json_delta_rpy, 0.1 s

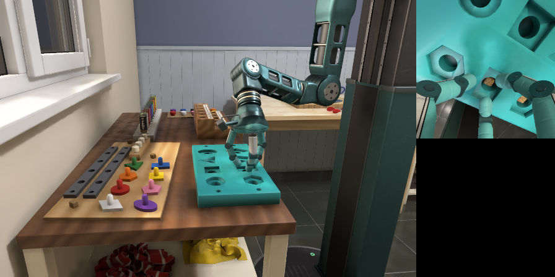R 335 133 856, 0 0 -100, -1 -100 0, 30, tips 0 -23 153, 21 12 152, -20 12 153. Base. Camera 517 827 1154, -10 -95 -31, -99 11 1

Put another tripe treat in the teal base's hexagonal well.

{"arm": {"position": {"x": 10.0, "y": -6.2, "z": 1.8}, "rotation": {"roll": -0.2, "pitch": -0.2, "yaw": -1.2}}}
